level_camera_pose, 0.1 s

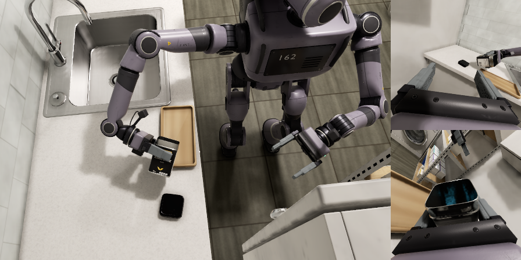R -108 959 366, 89 24 -38, 0 -85 -52, 78. L 258 899 317, -86 11 -51, -51 -6 86, 94. Camera 1063, -2 90 43, 100 2 0
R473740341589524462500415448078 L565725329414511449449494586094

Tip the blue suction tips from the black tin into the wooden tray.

R474743342589526462514406468067
